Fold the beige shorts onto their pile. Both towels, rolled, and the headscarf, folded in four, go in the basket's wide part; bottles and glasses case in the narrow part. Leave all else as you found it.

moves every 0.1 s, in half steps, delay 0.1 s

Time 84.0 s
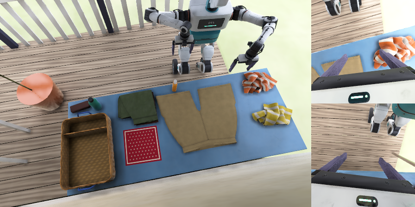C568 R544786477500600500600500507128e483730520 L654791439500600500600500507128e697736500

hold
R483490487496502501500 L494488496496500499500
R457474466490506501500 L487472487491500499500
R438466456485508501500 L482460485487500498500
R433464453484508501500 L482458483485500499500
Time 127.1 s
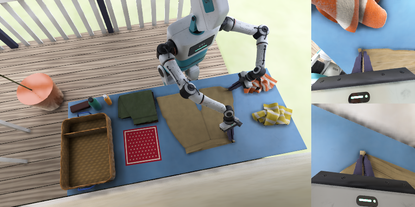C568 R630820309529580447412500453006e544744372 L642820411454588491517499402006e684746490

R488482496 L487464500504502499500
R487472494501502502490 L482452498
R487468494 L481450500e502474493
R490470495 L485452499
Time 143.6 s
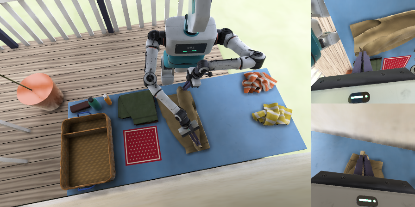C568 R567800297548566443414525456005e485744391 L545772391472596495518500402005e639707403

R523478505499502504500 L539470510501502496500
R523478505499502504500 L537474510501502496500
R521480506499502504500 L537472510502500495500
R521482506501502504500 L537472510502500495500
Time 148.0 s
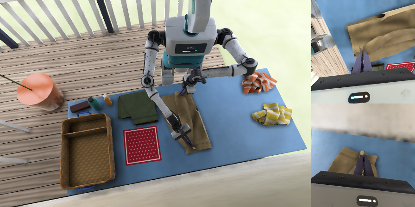C568 R557814295554562444417531453005e480755394 L539791387476597496517500402005e629716397

hold
hold
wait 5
L486508496499500504500
R499500498 L470516493498500507500
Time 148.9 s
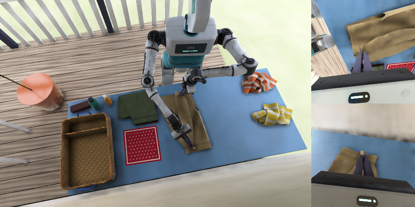C568 R557814295554563444417530453005e480755394 L538792387475597496517500402005e629717397

R497500499 L466520495499500509500
L466520495497500510500
R498500501 L468520492497500510500
R497500499 L468520492497500510500
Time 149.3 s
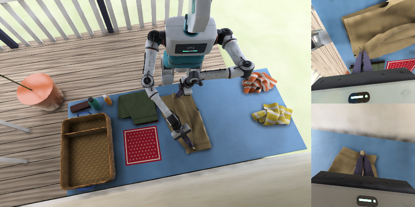C568 R556814295554563444417530453005e480755394 L531796385469595494517500402005e626721395

L466520495499500511500
R497500499 L466518495499500511500e488514496
L466518493497500510500
R496500499499498498500 L463518491497500510500
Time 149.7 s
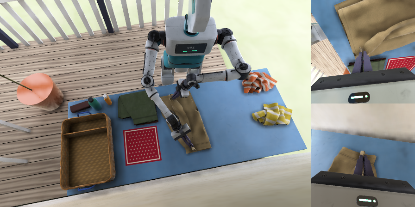C568 R556814295554563444417530453005e480755394 L523801384462592493517500402005e623725394

L464518493498500511500
R496502499 L463518491498500511500
R498500501 L464518493498500511500
R497500499501498497500 L464516493498500511500
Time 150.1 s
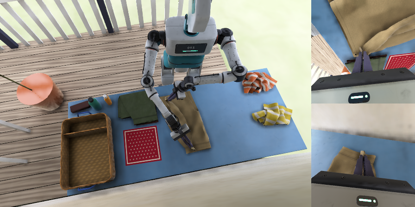C568 R555814295555562444418531453005e479756395 L515805382455589492517500402005e619730393

R496500499 L461516492498500511500
R496500501 L457518491497500510500
R496500499499498498500 L456518494499500509500e472516497
R496500499 L458516493499498509500
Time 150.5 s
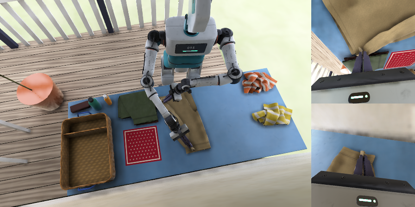C568 R554814295557561445419532452005e479757395 L506809381449585491517500401005e614735393

L475510496
L491502499499500503500
hold
hold
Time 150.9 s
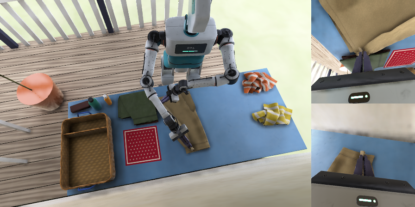C568 R554814295557561446419532451005e478758395 L503810380447584490518500402005e612736393

hold
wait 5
R504500501 L510506505501500496500
R506500500 L522510507501500491500
R509500501 L524512509503500490500
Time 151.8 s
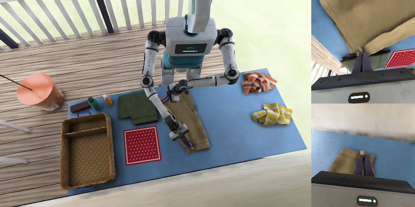C568 R555814295557561446419532451005e479758395 L505811381449586490518499402005e612736393

R507500502 L526512508503500490500
R507500502 L526512508502502489500
R508500499 L526512508502502489500
R509502501 L524510509502500489500
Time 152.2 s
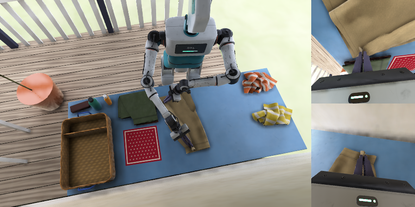C568 R556814295557561445419532451005e480757395 L511814383456590492517500401005e613735393

R507502502 L526506508502500487500
R507500502 L523504507502500487500
R509500501 L523504507502500487500
R509502501 L526504508502500489500
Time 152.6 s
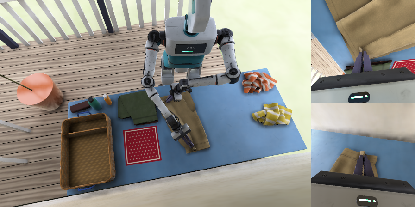C568 R558814295557561445419533451005e480757395 L516815384465593494517500402005e612733393

R506502500 L523502507502500489500
R504500501 L516502503
hold
hold
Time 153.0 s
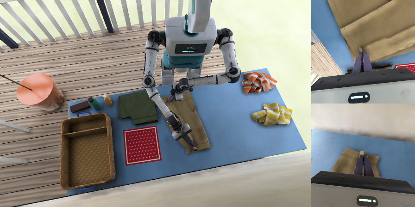C568 R559814296557561445419532451005e481757395 L520815385470595495517500402005e613732393

hold
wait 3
R502496499 L509482501499500498500
R504490501501502502500 L518464504e513470502
R507488502 L523456505501500496500e516464503
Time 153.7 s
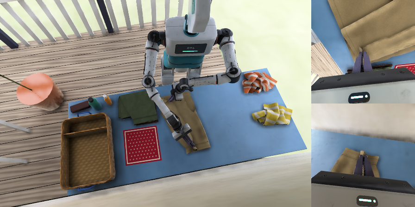C568 R559814295557561445419532452005e481756394 L521812385470595494517500402005e614729393

R507486502499502503500 L523458505e514470504
R505490502 L523460505501500496500
R504488501501502502500 L523458505501500496500
R507488502501504502500 L522458503
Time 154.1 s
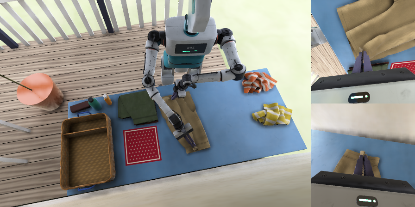C568 R560811296555562444417531453005e481753394 L526803387473596495518499402005e618722394

R509486501 L523458505501500497500
R510486503499502503500 L530458507501500496500
R514482504 L535456509
R516482503501502504500 L539454508501500497500
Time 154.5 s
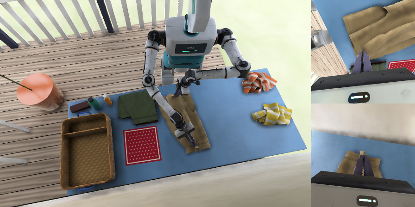C568 R562808296553563443416529454005e481750393 L532794388475597495518499402005e624717396

R516482503501502504500 L541456507503500497500e534472514
R516480503 L541456507
R516482503501500502500e511478496 L539456510501500496500
R516482503499502504500e516476492 L539456510
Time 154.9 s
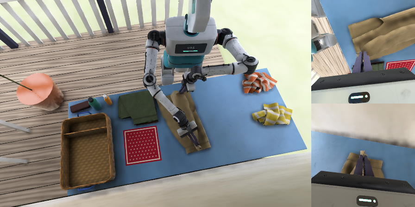C568 R566804297551565443415527455005e484746392 L541784389477597496518500402005e632711399

R516482503499502504500 L539454508501500496500
R516482505501502504500 L539454508
R516480503501502504500 L539456510501500497500
R520478504499502504500 L542458511501500497500
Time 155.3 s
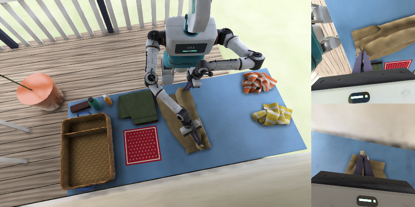C568 R569800298548566442413525457005e487742391 L549774391479598496518500402005e639707403

R523476505499502504500 L544460510501500496500
R525474506500502506500 L544460510501500496500
R525472504500502506500 L544460512
R527474505500502506500 L542460513501500497500e530484526
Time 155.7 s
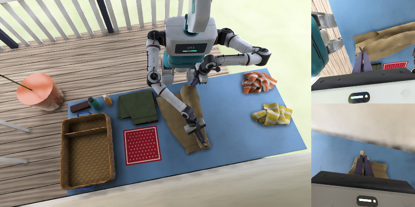C568 R574794299544568442412521458005e492738391 L559765394481598496518499402005e647705408

R525476506499502504500 L542462511502500495500e527482524
R520480504499504504500 L539468510
R517482501499504504500 L534472507
R518484502499504503500 L534474507
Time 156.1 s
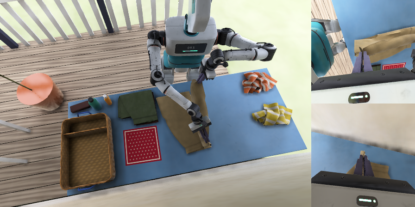C568 R579789300541570441410518460005e498734391 L568757396483599497518500402005e653702413

R516488503499504503500 L530476509
R508492499 L518486504
L505496502
hold
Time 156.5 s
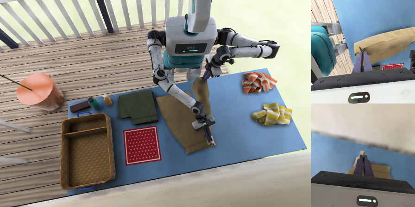C568 R582787301538570440409517461005e501733391 L573753397483599496518499402005e656702415

hold
R499500498498500501500
hold
R497502497
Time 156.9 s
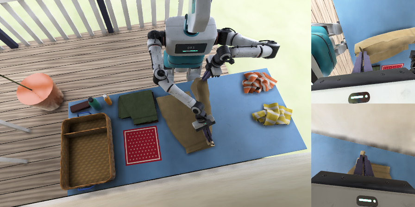C568 R582787301538570440409516461005e500733391 L573753397484599496518499402005e656702415

R490510495499500498500 L494516500
R481522494501498496500 L489534498
R478528491501498496500 L484546497
R476528491501498496500 L482546498e494512489
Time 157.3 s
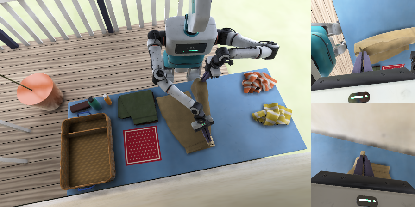C568 R580790300540570441410518460005e497735391 L572758396484599497518500402005e655704413

R477524495501498496500 L477542495e487508486
R477520495499498496500 L468538494e478508480
R477520495498498494500 L463536491e473508477
R477520493498498494500 L465534491
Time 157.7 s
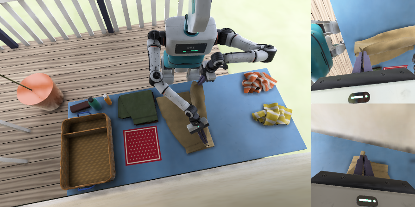C568 R575795299544568441411521459005e491739391 L566767395484599497518500402005e650706409

R477518495499496496500 L465534491
R478520497501496496500 L465534491
R479518494500498494500 L465532491
R479518494500498494500 L468530492
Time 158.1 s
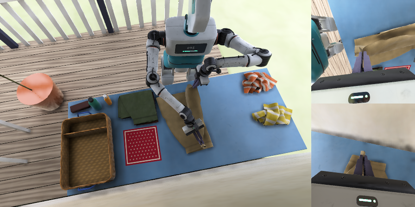C568 R570799298548566442413524457005e486743391 L559774393484599497518500402005e643709404

R477518495500496494500 L468530492
R477518493500496494500 L468530492
R477518493500496494500 L468530492
R479518494500496494500 L468528492
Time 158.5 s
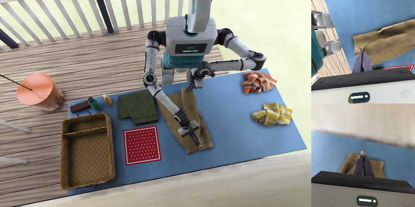C568 R565803297552564444416528454005e482748392 L551781391484599497518500402005e636711400

R482518496499494492500 L468530492e470508487
R482518496499494492500 L465530491e468508488
R482516498499492492500 L467530490e468512488
R484514497497492492500 L468530492e468518488
